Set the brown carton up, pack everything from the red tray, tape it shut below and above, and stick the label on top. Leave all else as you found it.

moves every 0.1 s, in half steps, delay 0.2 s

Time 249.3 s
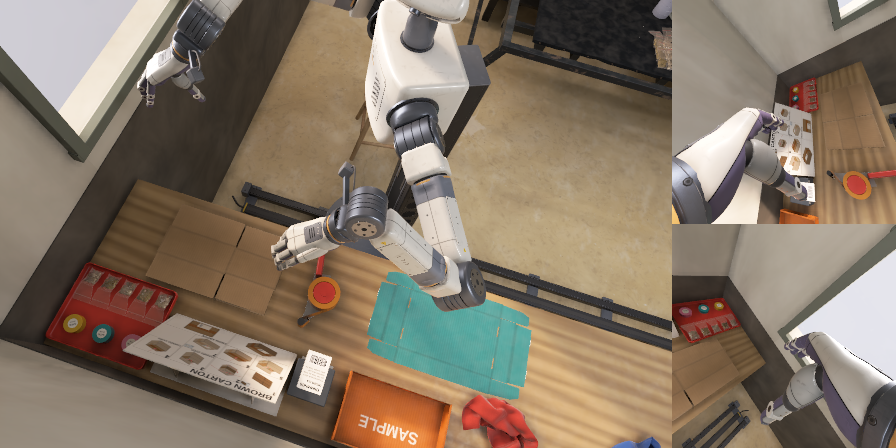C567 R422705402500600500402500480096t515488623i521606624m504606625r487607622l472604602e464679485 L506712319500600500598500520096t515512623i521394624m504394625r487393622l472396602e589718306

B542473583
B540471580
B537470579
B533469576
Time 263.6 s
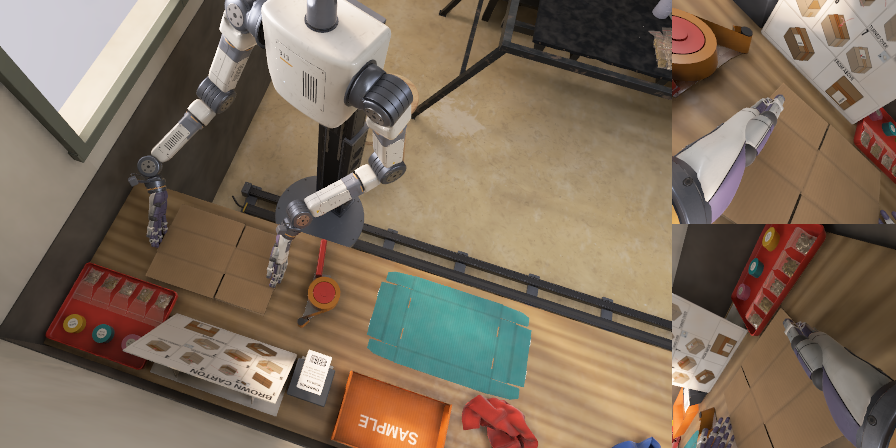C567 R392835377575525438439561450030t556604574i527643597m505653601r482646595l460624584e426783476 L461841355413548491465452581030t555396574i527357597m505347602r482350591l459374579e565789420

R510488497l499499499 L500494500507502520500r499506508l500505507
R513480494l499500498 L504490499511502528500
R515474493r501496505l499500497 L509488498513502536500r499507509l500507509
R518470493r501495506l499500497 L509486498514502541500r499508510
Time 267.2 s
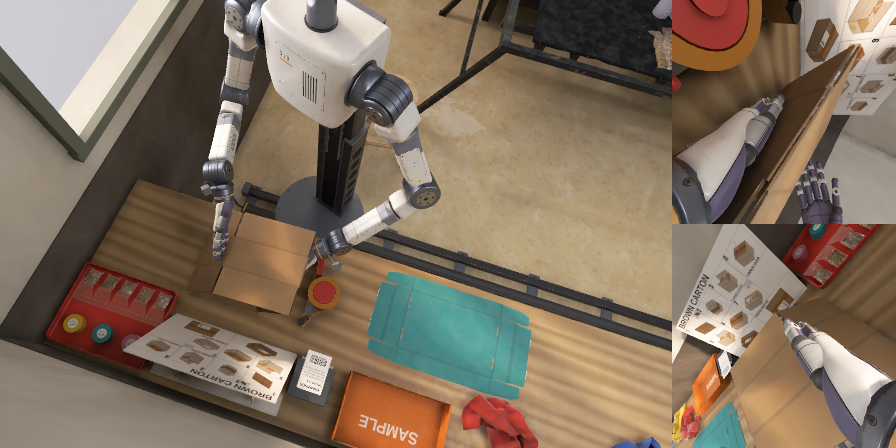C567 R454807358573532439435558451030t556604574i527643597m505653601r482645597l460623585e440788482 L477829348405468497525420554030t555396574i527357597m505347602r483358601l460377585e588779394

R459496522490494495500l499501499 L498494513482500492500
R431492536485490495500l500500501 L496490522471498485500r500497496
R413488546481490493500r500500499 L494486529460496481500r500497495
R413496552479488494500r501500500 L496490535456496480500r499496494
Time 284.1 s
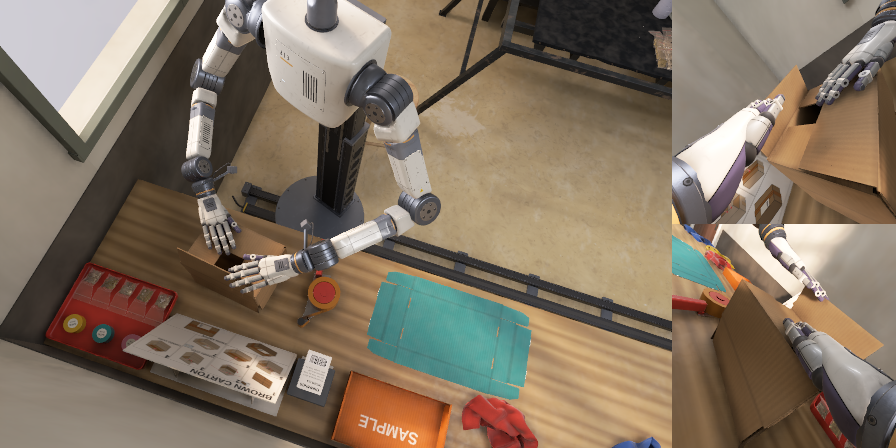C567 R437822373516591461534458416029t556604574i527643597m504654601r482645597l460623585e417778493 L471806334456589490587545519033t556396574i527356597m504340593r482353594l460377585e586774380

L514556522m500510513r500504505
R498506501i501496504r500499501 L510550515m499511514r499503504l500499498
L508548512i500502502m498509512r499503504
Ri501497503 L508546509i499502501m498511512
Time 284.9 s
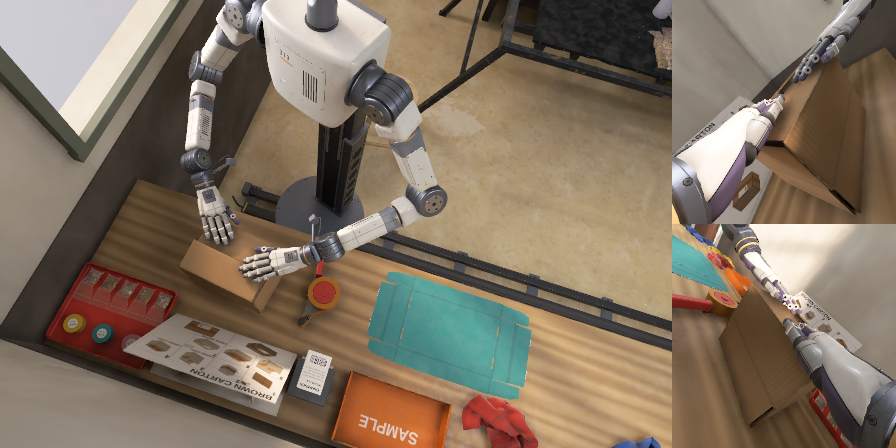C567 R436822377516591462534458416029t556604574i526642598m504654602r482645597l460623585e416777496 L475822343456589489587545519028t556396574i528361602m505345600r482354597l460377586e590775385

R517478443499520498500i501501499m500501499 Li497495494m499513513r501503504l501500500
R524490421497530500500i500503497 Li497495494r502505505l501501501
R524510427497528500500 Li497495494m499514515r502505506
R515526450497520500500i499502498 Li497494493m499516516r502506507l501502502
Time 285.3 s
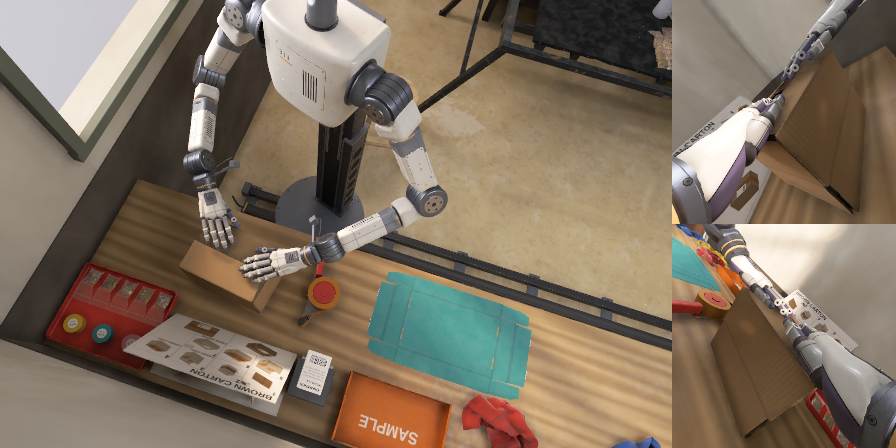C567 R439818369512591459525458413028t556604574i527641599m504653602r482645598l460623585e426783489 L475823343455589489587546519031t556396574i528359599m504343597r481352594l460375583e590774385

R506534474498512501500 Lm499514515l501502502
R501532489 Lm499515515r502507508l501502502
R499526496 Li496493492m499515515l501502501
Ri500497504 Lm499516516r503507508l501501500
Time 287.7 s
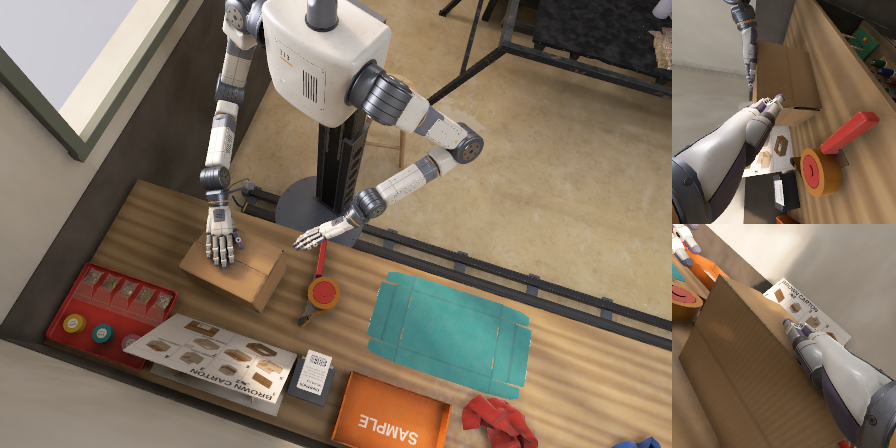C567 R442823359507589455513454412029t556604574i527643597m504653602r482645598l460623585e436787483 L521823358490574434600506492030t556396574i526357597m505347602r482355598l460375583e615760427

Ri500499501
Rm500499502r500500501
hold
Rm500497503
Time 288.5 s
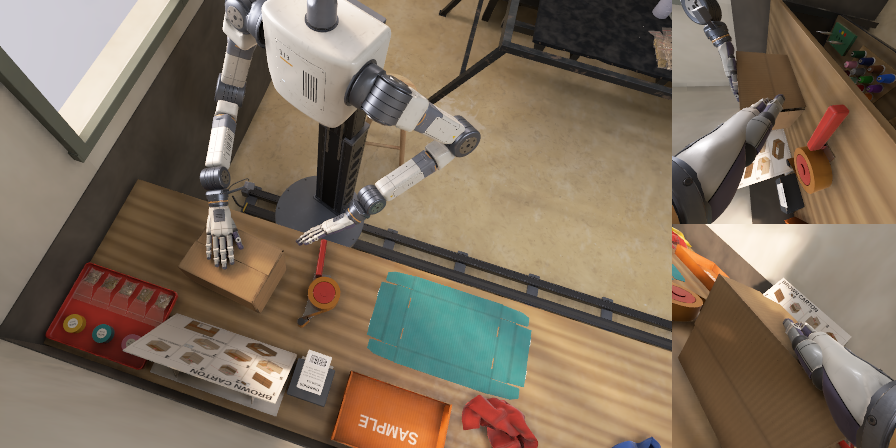C567 R442823359507589455513454412029t556604574i527643597m504653602r482645598l460623585e436787483 L522826360491571430599501488030t556396574i526357597m505347602r482355598l460375583e614760428

Ri499499502r500501498
hold
Ri500499502r500501498
Rt499499502m500499501r500501498 Lt512509505i499505506m500503503r500501500
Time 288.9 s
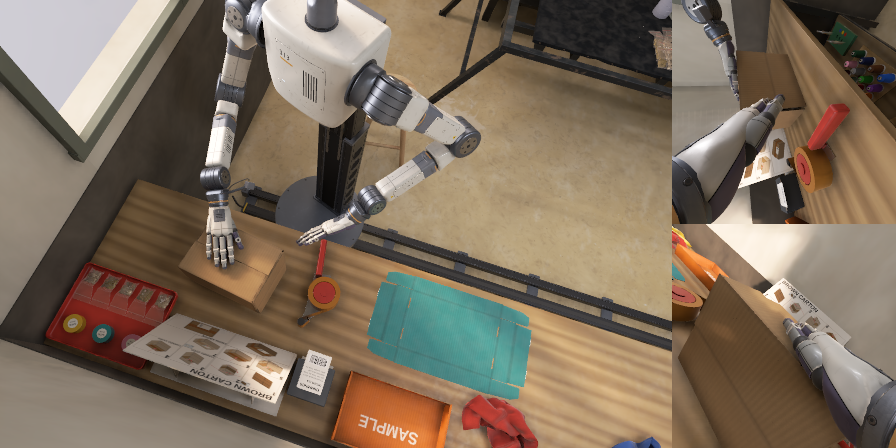C567 R442823359507589455513454412029t556604574i526643597m504653602r482644598l460623585e436787483 L522826360491571430599501488030t556396574i526357597m505347602r482355598l460375583e614760428

Ri500497503r500501497 Lt523535522i497516516m499512511r501506506l501502502
Ri500496504r500501497 Lt512565540i496525521m499525517r503517514l504506508
Rr500502496 Lt477588546i496532521m499534518r504526519l508513514
Rt499500501i500499500r500503495 Lt442586530m500531513r504528517l509514514
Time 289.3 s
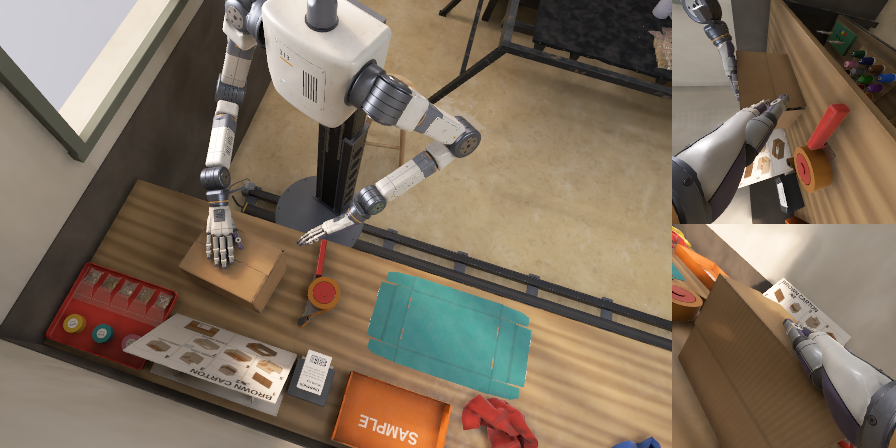C567 R442823359507589455513454412030t555604575i527643597m504653602r482645598l460623585e436787483 L522826360491571430599501488039t573413585i525365607m504354609r483358601l460376584e614760428

Rr500503493 Li498514507m500520507r503520510l508514512
Rr500504493 Lt470528500i499505502m500512503r501513505
Ri500498502 Lt492512497l502505504
Rt500499502r500498502 Lt494505499m500504500r500503501l501501501
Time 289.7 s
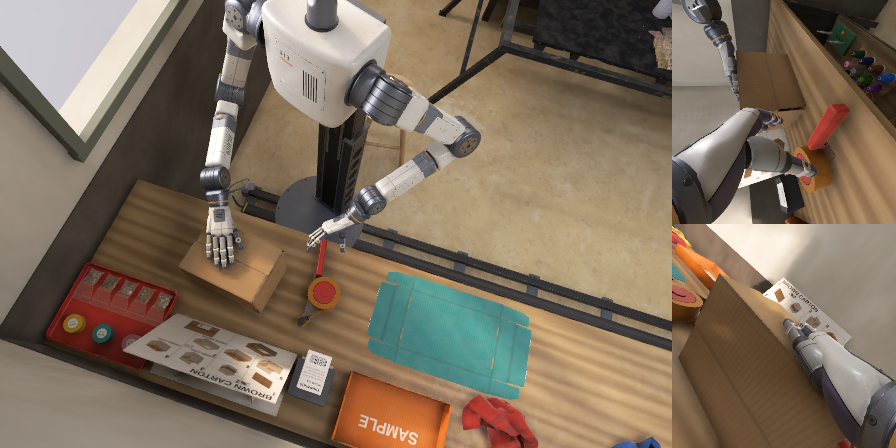C567 R442823359507589455513454412030t556604574i526644596m504654601r482647595l460623585e436787483 L522826360491571430599501488096t523505625i521393624m504389625r487389620l470392600e614760428

Rm500498502r500498504
hold
Rt501499502i500498503r500498503 Lt498498501i500503501m500502500r500502500l501501501
Rm500498503 L497504497t499488501i500516501m500512500r500512500l501509505
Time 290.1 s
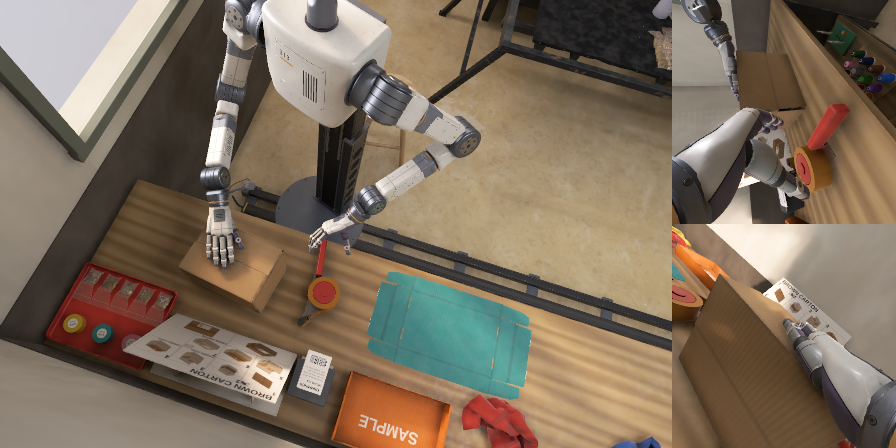C567 R442823359507589455513455412030t556604574i526644596m504654601r482647595l460623585e436787483 L522826360491571430599501488096t516513623i521394624m504394625r487393622l472395602e614760428

Rt499499501 L495508497
Rt496500502i501498503r500499501 L492512499t500486501i500512500m500512500r500511500l500508504
Rt498500502r500499502 L489516499i500511500m500512500r500512500l500511503
Rt496500502m501498502 L487520498i500513500m500512500r500512500l500511502
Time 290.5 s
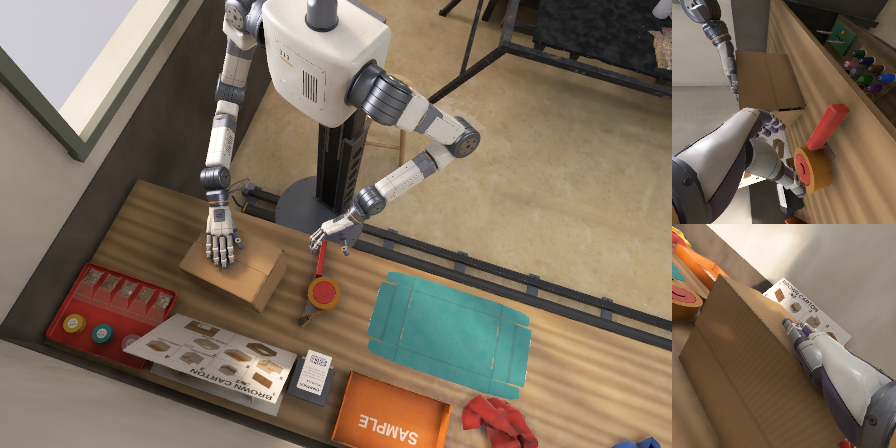C567 R442823359507589455513454412030t556604574i527644596m504654602r482645597l460623585e436787483 L521827360491571430599501488081t515503624i521410625m504405625r487404622l473404607e613761428

Rt498499501i501499501 L487520498t500498498m500512500r500512500l500511501
Rt501498501i500499501 L489520499t500492499i500505500m500510500r500510500
Rt501498501m500498502r499500500 L487518498t500490500i500502500m500505500r500505500l500505500
Rt503498501 L489520499t500489500m500504500r500504500
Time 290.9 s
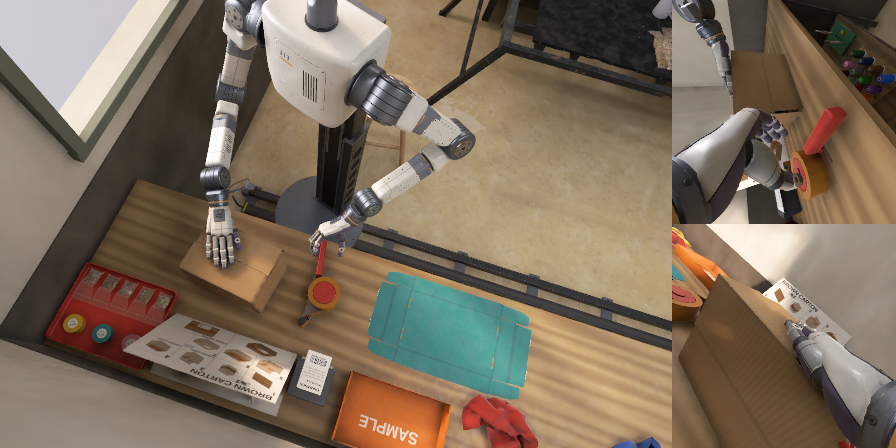C567 R442823359507589455513454412029t552605575i527644597m505654602r483645597l460623585e436787483 L519831360491571430599501488060t515495625i521422625m504419625r487418622l473417609e610764428

Rm499498502 L490520498t500494500i500505500m500503500
Rt504498501 L489520496t500500499i500501500m500501500l500501500
Rt503499501i499499501 L487520498t500494499i500504499m500502499
Rt504499501 L489520499t500498500i500498500m500499500
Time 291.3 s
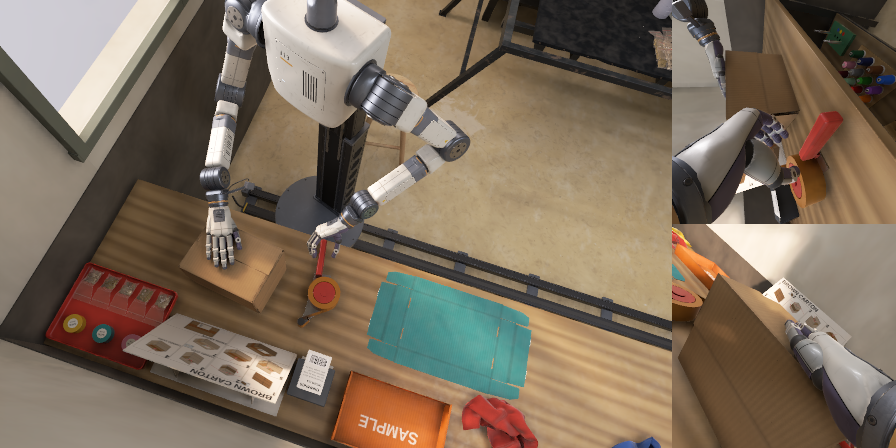C567 R442823359507589455513455412030t553604574i528644597m505653602r482646597l460623585e436787483 L517835359491571430599501488045t515484624i521425625m504424625r487423622l472421609e608767428

Rt503499501r501500500 L492522499
Rt503499501i499498502m499498503 L496526498
Rt501499501m499498503 L497528497t500501500
L499530498
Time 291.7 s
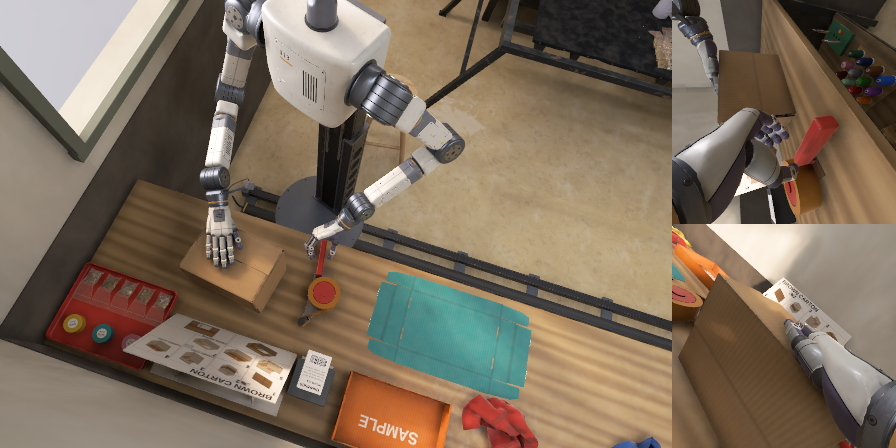C567 R442823359507589455513455412030t554604574i527644596m505654601r482646597l460623585e436787483 L515840360491571430599501488043t515482624i521424625m504424625r487423622l472421609e605769428

Rt502498501m499498502r500499501 L499530498
Rt502499501i499498502m499497503 L499530498
Rt501499502r499500500 L499526498
Rt501499502m499498502r500499500 L500520500
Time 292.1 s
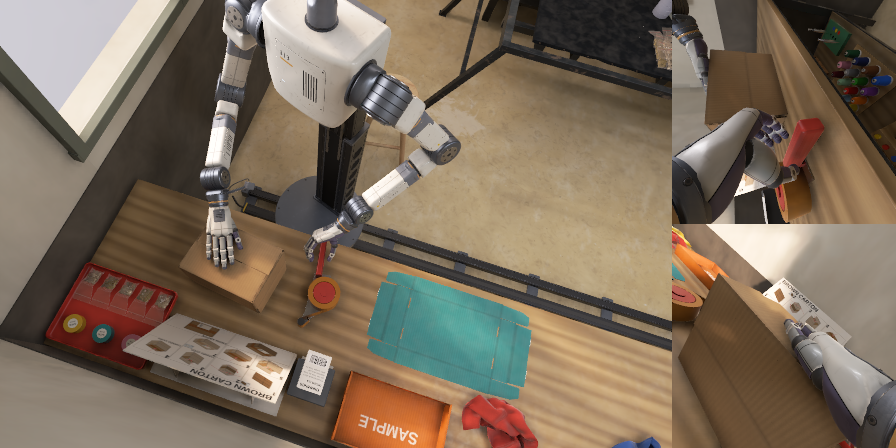C567 R442823359507589455513454412030t554604574i527644596m505654602r483646597l460623585e436787483 L514846359491571430599501488044t515483624i521424625m504424625r487423622l472421609e602772428

Rt502498501r500499501 L500514500
Rt503498501 L500510497
Rt503498501i500498503
Rt502498502
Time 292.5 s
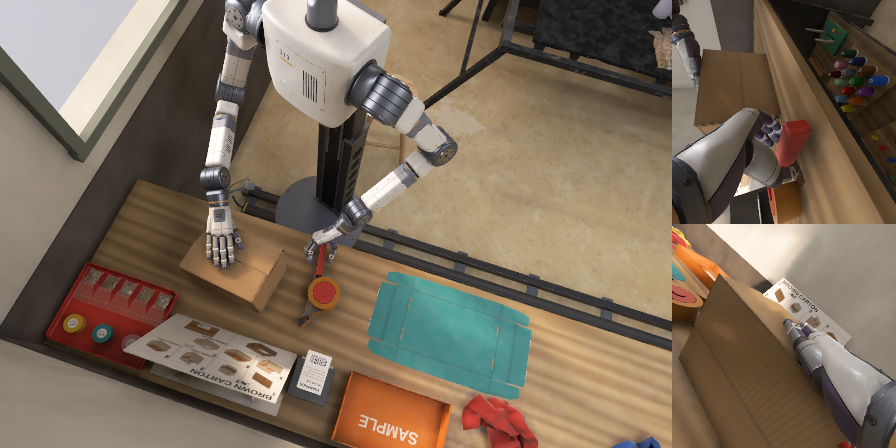C567 R442823359507589455513454412029t555604574i526643596m504654602r482645597l460623585e436787483 L515850360491571430599501488044t515483624i521424625m504424625r487423622l472421609e601773427

Lt500498500i500502500m500503500r500503500l500503500
Ri499498502m499498503 Lt500495500i500505500m500505500r500505500l500506500
Lm500505500r500505500
Rt501499501 Lt500496500i500505500m500505500r500505500l500506500
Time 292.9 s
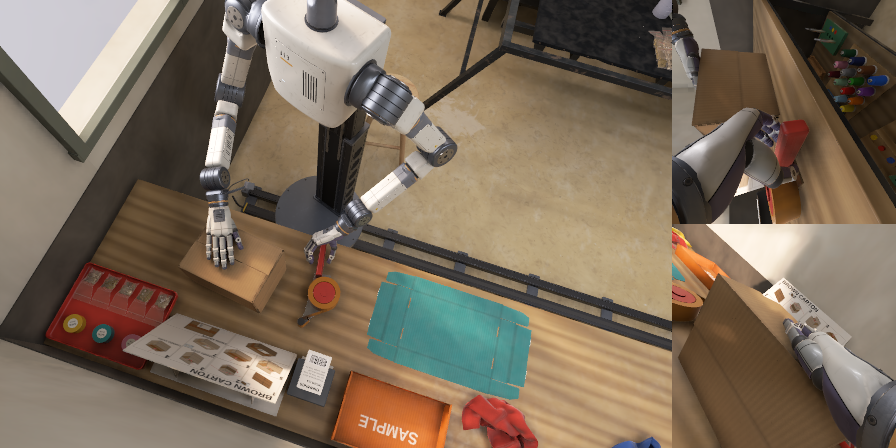C567 R442823359507589455513454412030t555604574i527644597m504653602r482645597l460623585e436787483 L515850359491571430599501488043t515482624i521425625m504425625r487424622l472422609e601773427

Rm499497503 Lt500496500i500505500m500505500r500505500l500505500
Rm499496503 Li500505500m500505500r500505500l500505500
Rr500499501 Lt500496500i500505500m500505500r500506500l500505500
Rm500498502 Lt500496500i500505500m500505500r500506500l500505500
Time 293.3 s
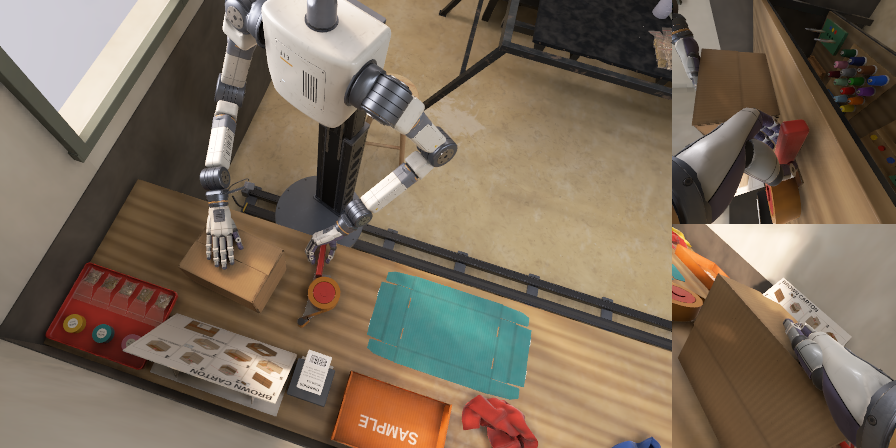C567 R442823359507589455513454412030t555604574i527643597m504653602r482645597l460623585e436787483 L515850359491571430599501488031t515477624i521431625m504431625r487431622l472430609e601773427

Rm500497503 Lt500496500i500505500m500505500r500506500l500505500
Lt500496500i500505500m500505500r500506500l500505500
Rt500499501m500497503 Lt500496500i500505500m500505500r500506500l500505500
Rm500498503 Lt500501500i500506500m500501500r500500499l500505500
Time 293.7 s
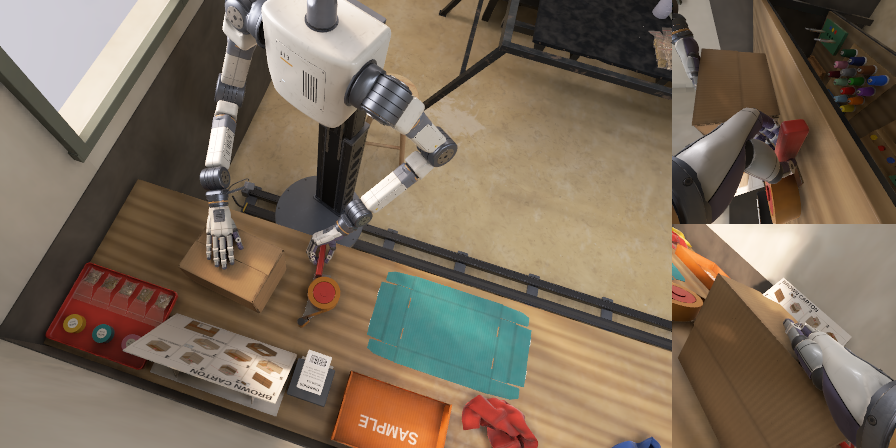C567 R442823359507589455513454412029t555604574i527643597m504653602r482645597l460623585e435787483 L515850359491571430599501488021t515473624i521437625m504437625r487438622l472436609e601773427

Lt501488497i500505498m500503498r500503499l501504500
Rt503498501m500497504 Lt503471490i500512495m500506497r501505498
Rm500497503 Lt505457480i499518491m501510495r501505498
Rt504498501 Lt505458479i499520491m501511495r501506498
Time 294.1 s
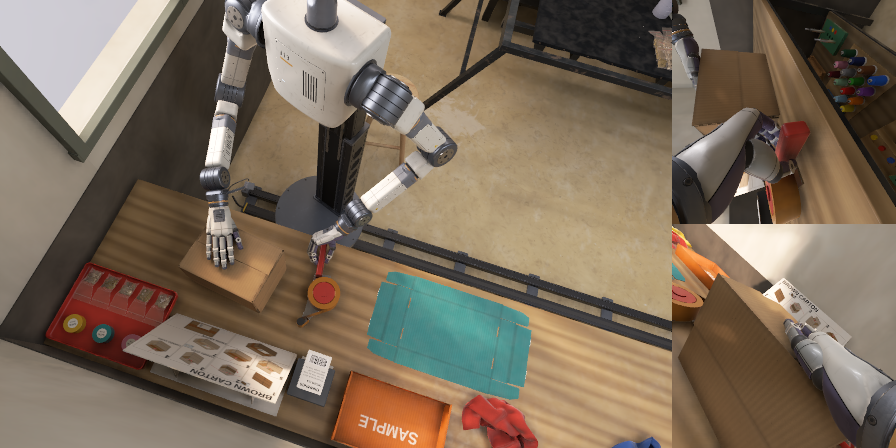C567 R442823359507589455513454412030t555604574i527643597m504653602r483645597l460623585e435787483 L515850359491571430599501488019t515473625i521440626m504439625r487439622l472441609e601773427

Rr499499501 Lt505458479i499522490m501513494r501507497l500502500
L500500500500500500500t505460480i499523490
Rt502498502 L500502500
Rt501499502m500498503 Lt504458479m500512495r500505498
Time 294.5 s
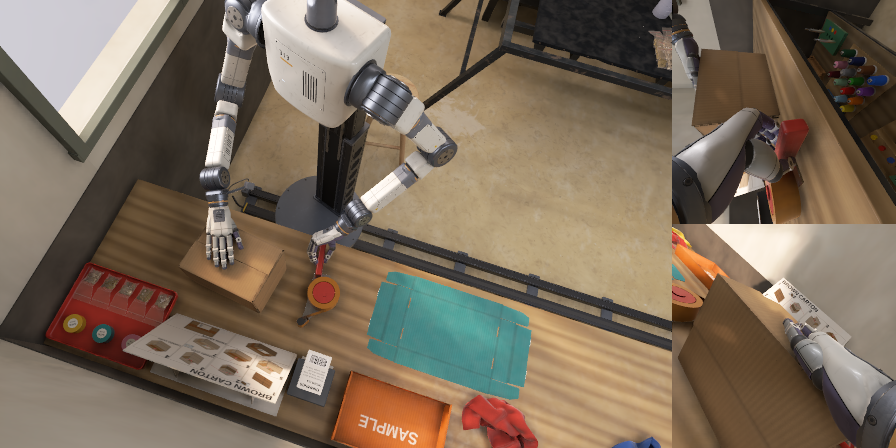C567 R442823359507589455513454412030t556603574i527643597m504653602r482645597l460623585e436787483 L514850359491571430599501488016t516471624i527441625m505440625r488439622l473443609e601773427

Rt500499502 L499488498
Rt498499501 L499470496
Rt496500501m500498502 L498444489
Rt496500502 L497424484e526480493
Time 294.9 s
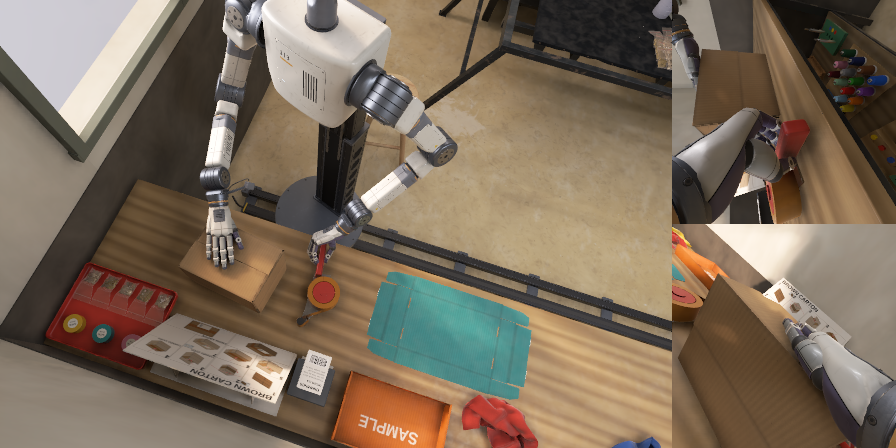C567 R442823359507589455513454412030t556604574i526643597m504653602r482645597l460623585e436787483 L515848359491571430599500488016t517471624i526440625m505440625r488440621l473444609e602772427

L496414480t504458479i493523489e525480489
Rt497500502i500499501r500499501 L496412477e524480482
L495414473
Rt496501502m501498502 L494416468
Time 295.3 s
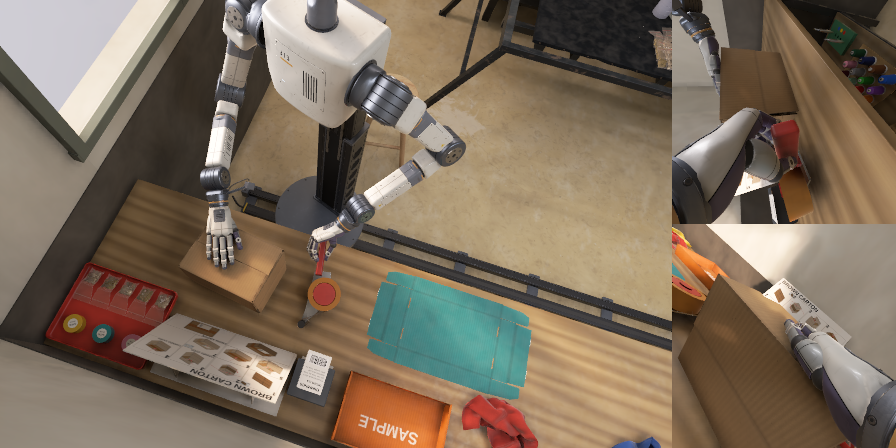C567 R442823359507589455513454412029t553604574i526643597m504653602r482645597l460623585e436787483 L514832356491571431599501488016t517471624i526440625m505440626r488443620l473444609e608767424

Rr501499502 L494418463499500498500
L493422456502500499500i493524489r500501500
Rt498500501i501499502 L491426447511500498500
Rt497500501r501500501 L490432440526500496500e509466376
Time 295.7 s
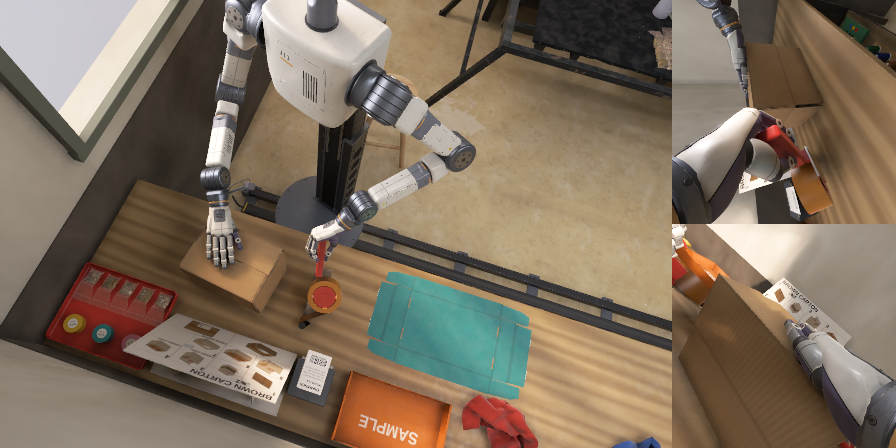C567 R442823359507589455513454412029t553605575i526644597m504653602r482645597l460623585e436787483 L513814349491572431599501488016t517471624i526440625m505440626r488445619l473444609e613763413

Rt498499501r501500500 L489440435537500494500
Rt500499501i501499501m501498502 L489450433546500492500
L491460434553500491500
Rt502499501i500499501m501498502r500499501 L490464437556500491500e464452391
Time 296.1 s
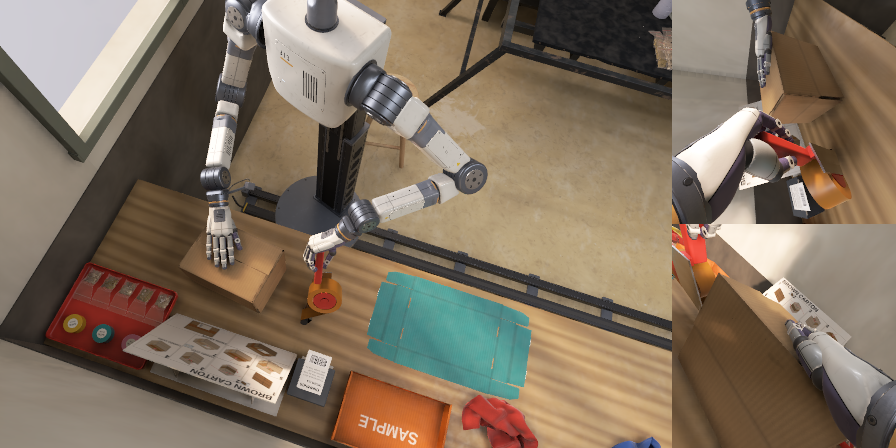C567 R442823359507589455513454412029t551605574i527644597m504653602r483645598l460623585e436787483 L512801337493585448599501488016t517470624i525440625m504440626r488445619l473444609e614753383

Ri500499500m501498503r499500500 L488458447550500494500
Rr500499501 L483444456542502493500
Ri499499501m500498503r500500499 L475426471532506491500
Ri499498502r500500499 L466408485521510490500t506459479i495525488m500513493r500501500
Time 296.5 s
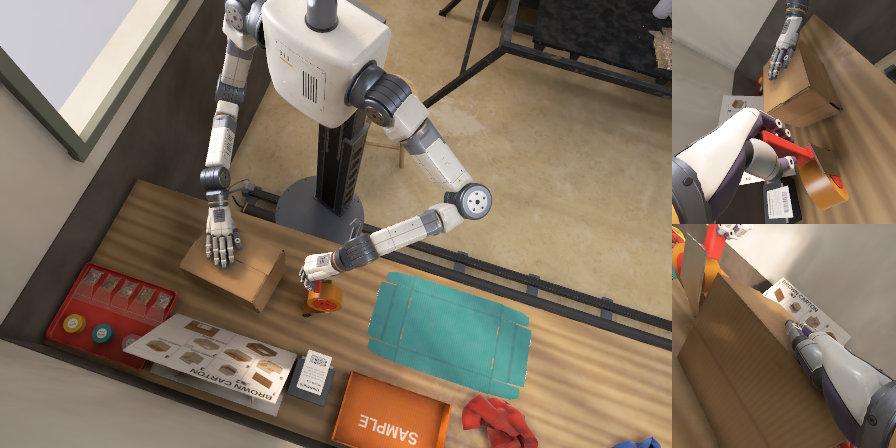C567 R442823359507589455513454412029t552605574i527644597m505653602r483645598l460623585e436787483 L510793326498599485599500487016t516470624i525440625m504439626r488445619l473444609e605746364

Ri499498503m500499501 L452404496509514489500
Rt500499501i499499502m500498502r499500499 L436414505501520486500
Ri499499502r499501498 L422426514497526481500i499525489r500501500
Ri500499501m500499501r499501498 L415430518494530481500
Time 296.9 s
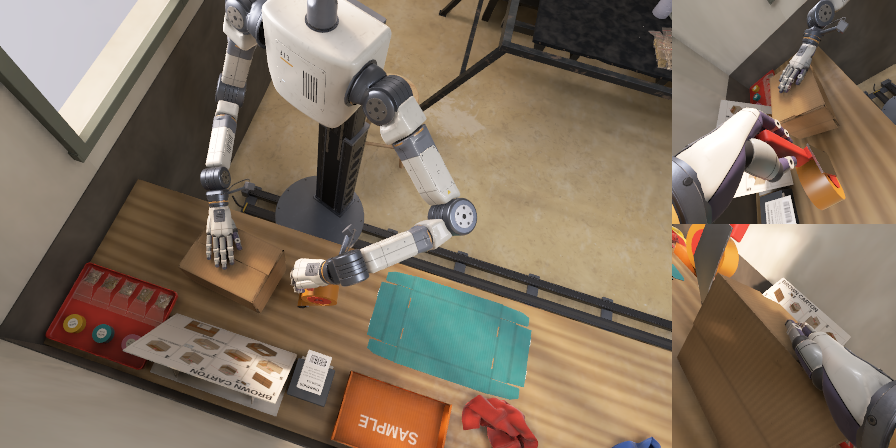C567 R442823359507589455513454412028t552605574i527643597m505653602r483644598l460623585e436787483 L503775324505600498597495478016t517470624i520439625m503441625r488446619l473444609e590746351

Rt500499501i500498502r499501498 L425440517494526484500
Rr499501497 L441454514495520488500t503460479i502524489m501511495
Ri500499501r499501496 L467474507498512491500
Rm499498501r499502495 L489488502t501460480i503524490m501509496r500501500
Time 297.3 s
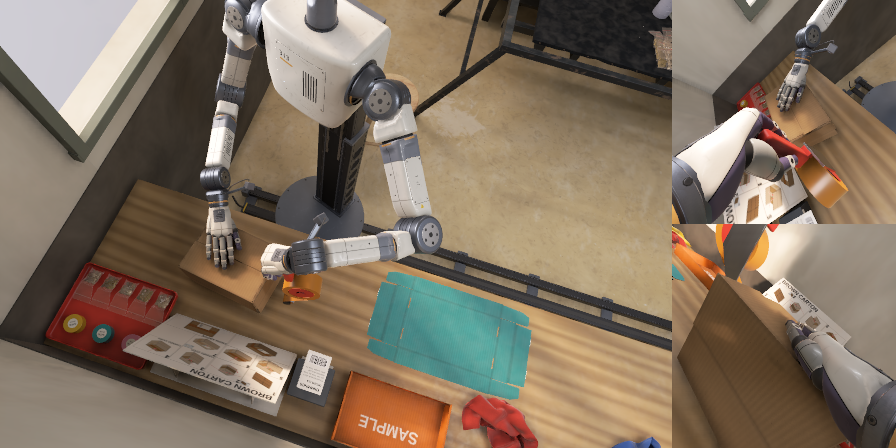C567 R442823359507589455513454412028t551605574i527643597m505653602r483644598l460623585e436787483 L487762328517598493590482460015t520470624i517439625m503442624r488447619l473444609e567744341

Rr499502495 L499496498
Rr500501500 Lt499461480
Rm499499502r500498504 Lt498461480i501526489r500501500
Rm499500501r501498504 Le510486494
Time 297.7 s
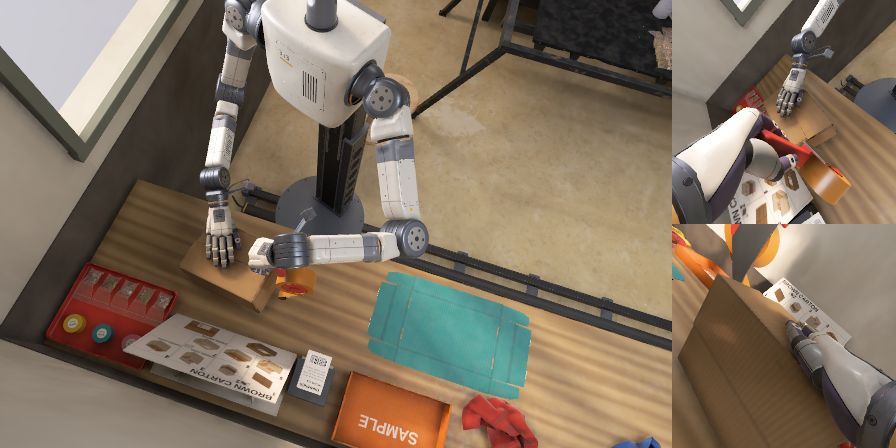C567 R442823359507589455513455412029t551605574i527644596m505653601r482647593l460623585e436787483 L484760328519598492588480457015t520469624i519438626m504441624r488448620l473444609e564744340

Rm499499502 L499500498499500498500e522462486
Rm500498503 L499498498i498526488m501514494r500501500e530446482
Rt501499501i499498502m500497503r500499501 Le528442484
Le525444486
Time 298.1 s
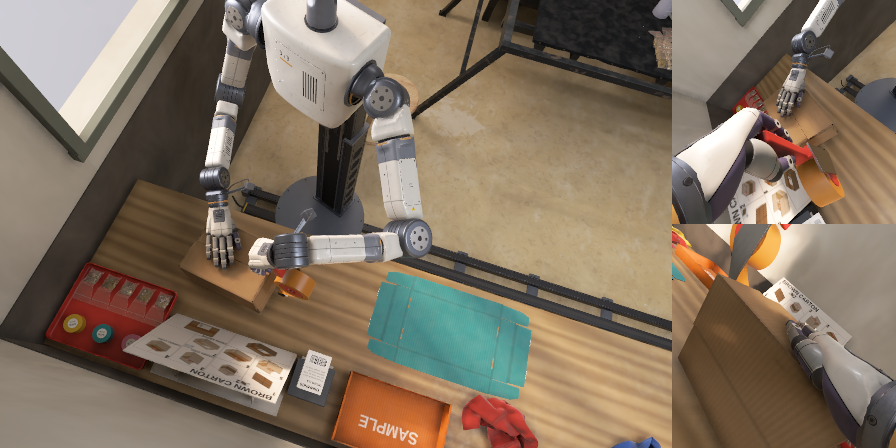C567 R442823359507589455513455412029t551605574i527644596m504654601r482646597l460623585e436787483 L484760328519598491588479457016t515469624i523439626m504438625r488448620l473444609e568737338

Rm500498502 Le521444487
Rm500498503r500499501 Le521440487
Rt502499501 Le518442490
Rt501499501 Le513450494
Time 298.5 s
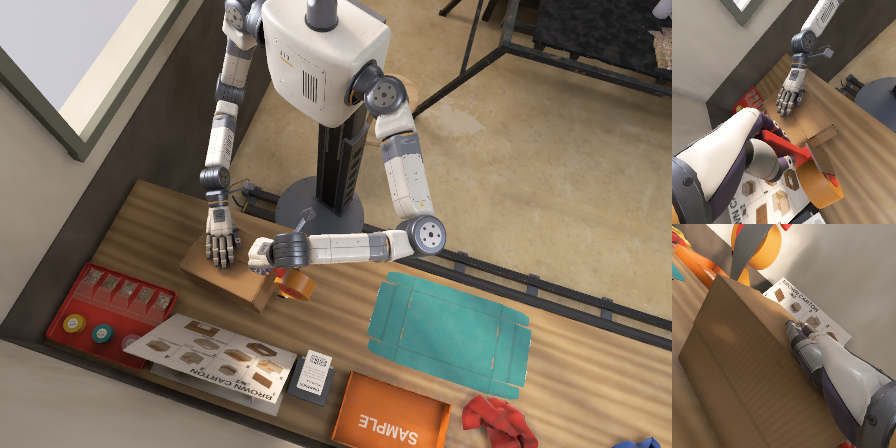C567 R442823359507589455513455412029t551605574i527644596m504654601r482645597l460623585e436787483 L484760328519598491588479457016t514469624i518439625m504438625r488449620l473444609e572725335

Rm500497503 Le512450495
Le509446495
Le510428494
Rt502499501m500498502r500499502 Le505438496
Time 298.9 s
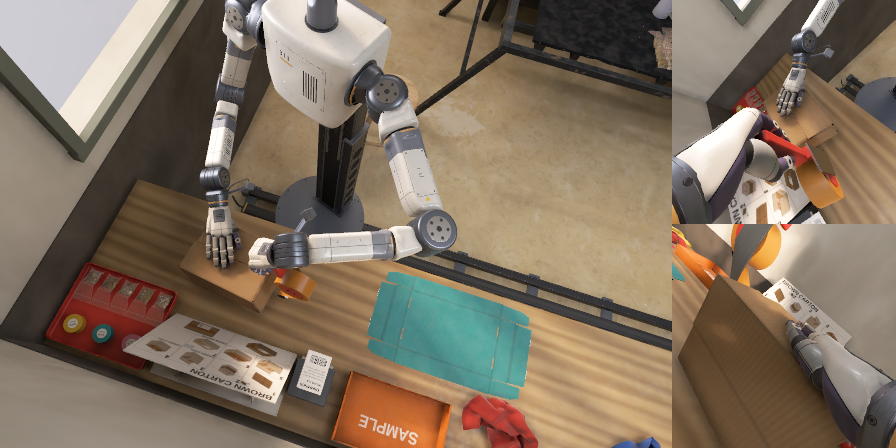C567 R442823359507589455513455412029t551605574i527644596m504654602r482645597l460623585e436787483 L484760328519598491588479457016t514469624i518439625m504438625r488449620l473444609e574716334

Rt501499502 Le504444499
Rt502499501 Le503454500
Rt500499502r500496503 Le501472502
Rt499500501m500497503r500495504
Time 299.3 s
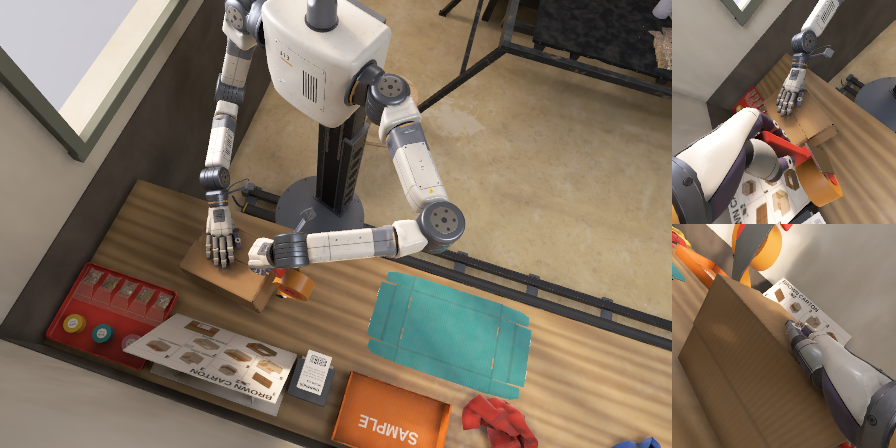C567 R442823359507589455513455412029t552605574i527643597m504654602r482645597l460623585e436787483 L484760328519598491588479457016t514469624i518439625m504439625r488449620l473444609e575707334

Rr500497503
Rr500499500
Ri500498502r500499501
R500514500r500499500 L503498497
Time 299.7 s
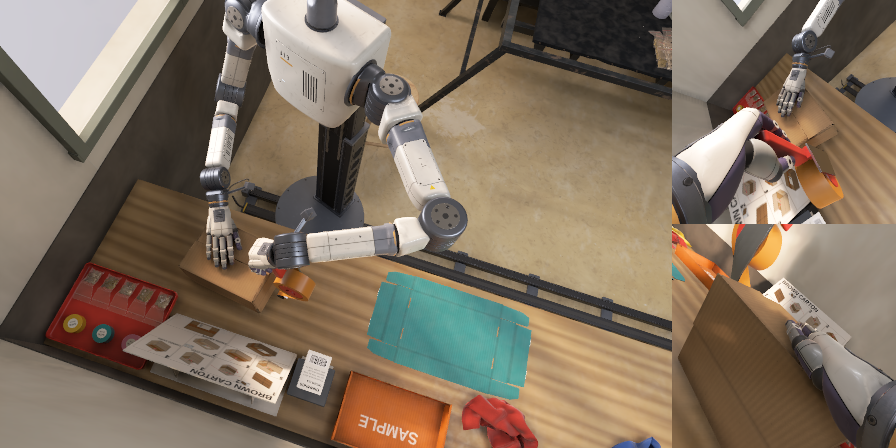C567 R442823359507589455513454412028t551605574i526643597m504653602r482644598l460623585e436787483 L484760328519598491588479457016t514469624i518439625m504439625r488449620l473444609e575704333

R507514496504498502500r500500501 L510498494499498498500 B500498497
R518514493504496502500i500498503 L519500491 B501496494
R525514489r501500501 L528498492500496500500 B503494491
R532514485504494502500i500498502r501499501 L536498490500496500500 B503492488
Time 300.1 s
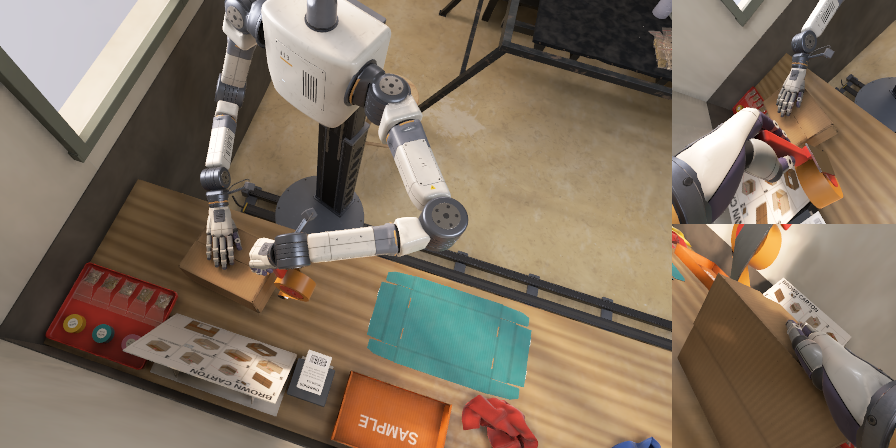C567 R442823359507589455513454412028t550605574i526643597m504653602r482645597l460623585e436787483 L485760328519598491588479457016t514469624i518439625m504439625r488449620l473444609e575704334

R541514480504492502500t500499502 L545498485499494498500 B503491485
R547514478504492502500i500498502e529506472 L554498486500492497500 B504490483
R553514476506492500500 L561498485500492497500 B505488481
R557514474507490502500i501498502m501498503 L565498484499492498500 B506487480
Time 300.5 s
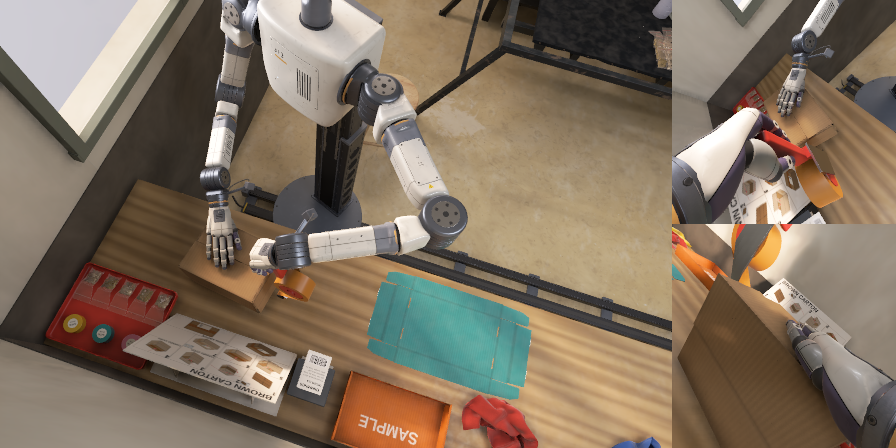C567 R442823359507589455513454412028t551605574i526643597m504653602r483645597l460623585e437788483 L485760328518598491588479457016t514469624i518439625m504439625r488449620l473444609e575705336

R559514473505490503500i501499502 L567498482499492498500 B506486479
R562514473504490502500t500499501 L568500481499492498500 B506486478
R564514474504490502500 L572498483500490497500 B507486477
R563512472504490502500i500496504m500498502 L573498484502490499500 B507487478
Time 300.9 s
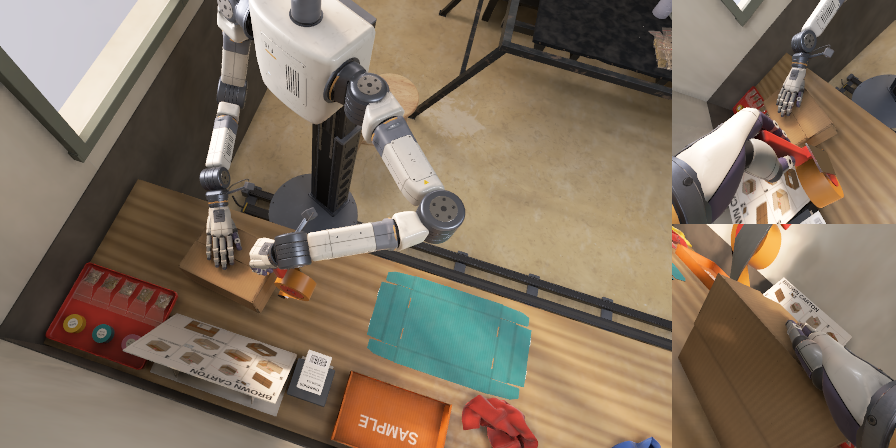C567 R442823359507589455513455412028t551605574i527644597m504654602r483645597l460623585e437788483 L484760328519598491588479457016t514469624i518439625m504439625r488449620l473444609e574705340

R560512475504490502500i500495505m500498502 L571498484500492500500t505462481r500501500 B507487478
R557514477504490502500i500496504 L565500486499492498500 B506488480
R554514480504492502500i500499500r499499501 L560498487499492498500 B506489481
R549514484504492502500 L556498489500492497500 B506490483
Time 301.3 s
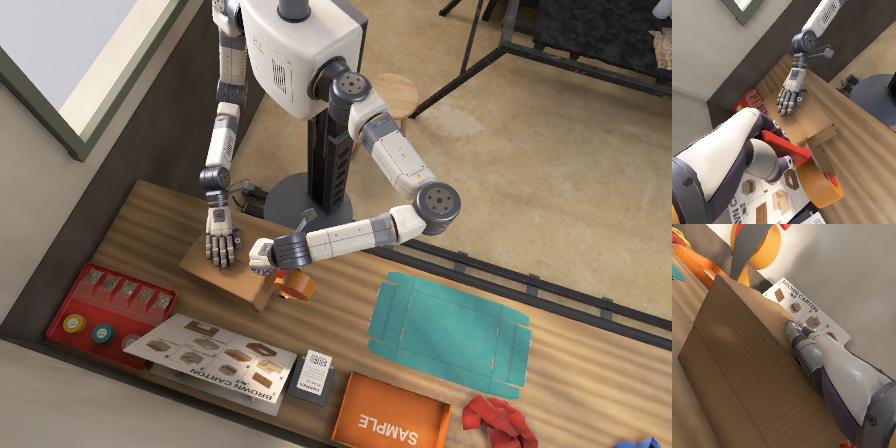C567 R442823359507589455513454412028t551605574i527643598m505653602r483645597l460623585e437788483 L484760328518598491588480457016t515469624i518439625m504439625r488450620l473444609e572706345

R544514486504494502500i499499500 L549498489500494497500 B506491485
R535514488504494502500i499498502 L540498492499496498500t503462481r500499501 B505493487
R526514491i499500501 L529498494500496500500 B503494490
R519514494m499498502 L522500495 B502496493
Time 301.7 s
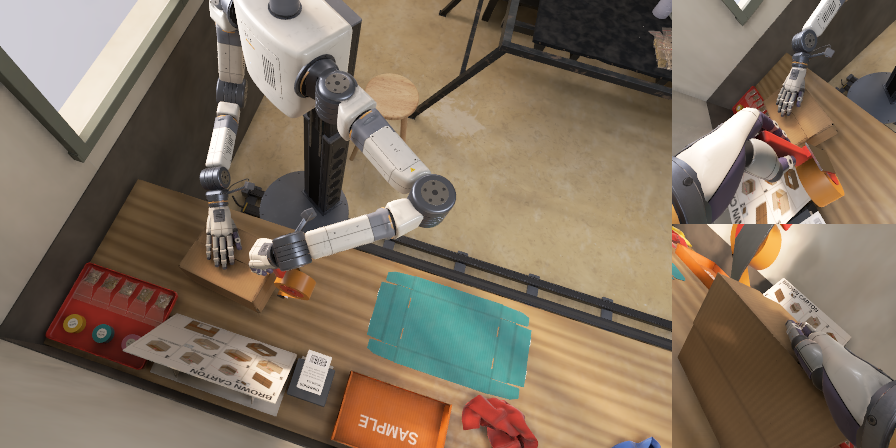C567 R442823359507589455513454412028t551605574i527643596m505653602r483645597l460623585e437788483 L484760328519598491588479457016t515469624i518439625m504439625r488450620l473444609e570705349

R510514499506498500500i499499502 L511498498 B502498496
R501514502 L503498497r500498500
hold
Lr500499500
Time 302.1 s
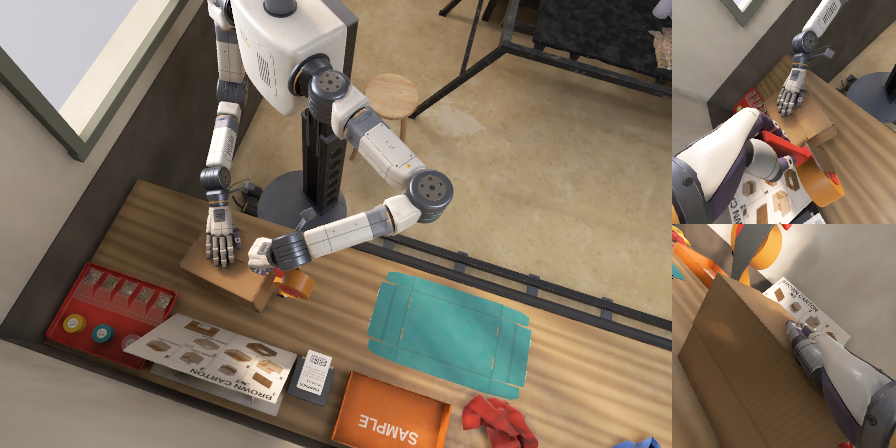C567 R442823359507589456513455412029t551605574i527644596m505654602r482645597l460623585e437787483 L484760328518598491588480457016t515469624i518439625m504439625r488449620l473444609e569705350

Lm501513494r500504498
Ri500499501
hold
Rr500499502 Lm500513495r500499501
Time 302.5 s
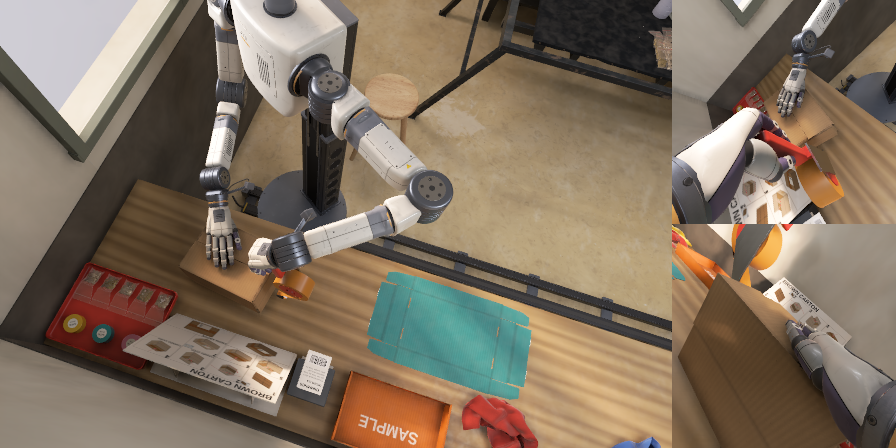C567 R442823359507589455513455412029t551605574i526644597m504653602r482645597l460623585e437788483 L484760328518598491588480457016t515469624i518439625m504439625r488450620l473444609e569705350

Ri500498502
Rm499498503 Lr500497502
Rr499500500
R499502498500500500500r500500501 L497498500
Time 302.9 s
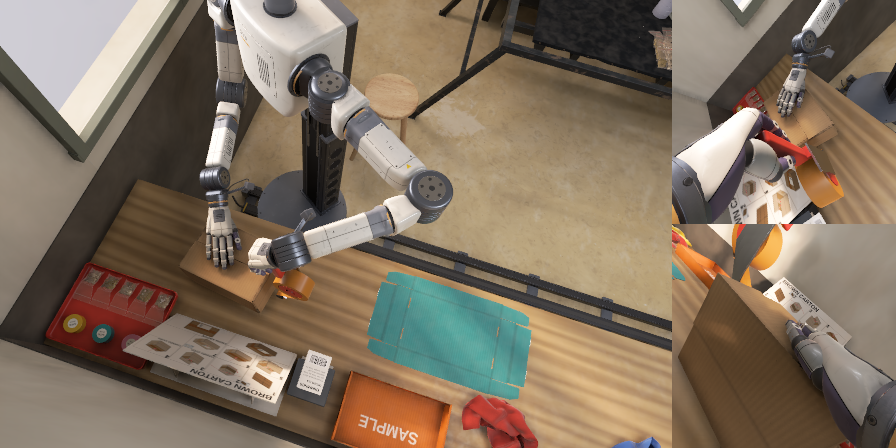C567 R442823359507589455513455412029t551605574i527644597m504653602r482645597l460623585e437788483 L484760328518598491588480457016t515469624i518439625m503439625r488450620l473444609e569705350

R499506498 L490500503500506494500
R498514501m499497503r501500500e487498500 L478500508499512490500
R498522501e482498500 L464502513501518483500
R497526503m500498502r501500500e483498499 L450504519502524477500
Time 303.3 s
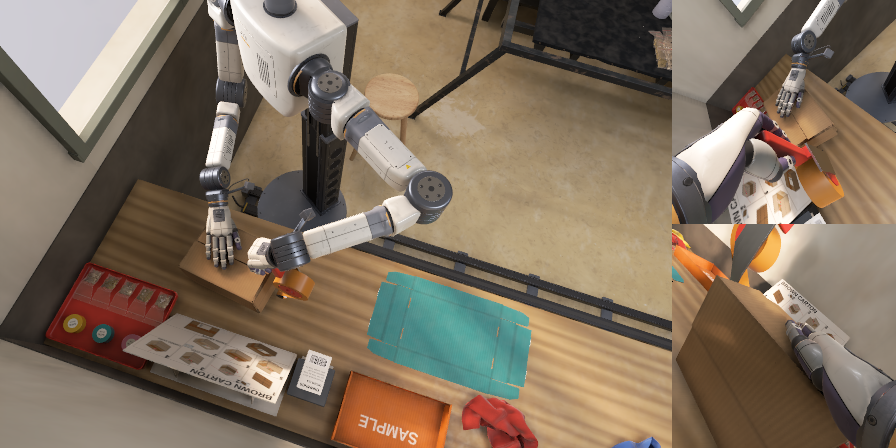C567 R442822359507588454513453413029t551605574i526644597m504653603r482645598l460623585e436787483 L483760329520598491586478454016t515469624i518439625m503439625r488449620l473444609e566705348

Ri501498502m500499501r500501499e492498499 L447506522502528477500
Rr500500499 L449504520503528479500t503462482r500500499
Rr500501498 L461502516506522492500
Rr500501498 L472500511511514509500r500501499
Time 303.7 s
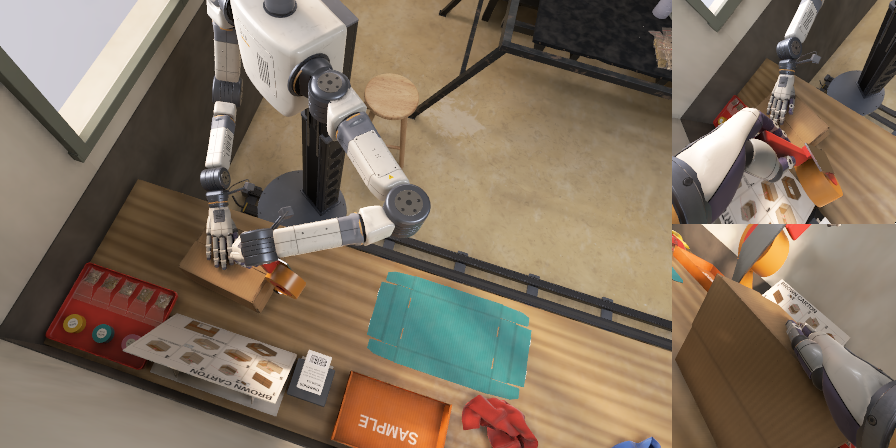C567 R442823359507588453512453413028t551605574i527643597m504653602r482645598l460623585e433787483 L473761333532594488572467439016t515469624i518439625m503439625r488449620l473444609e550706338

Rr500500499 L485500505514506525500r501503499
Rr500499501 L493498501516502534500
Ri500498503 L497498500516500534500
L496498501514500525500
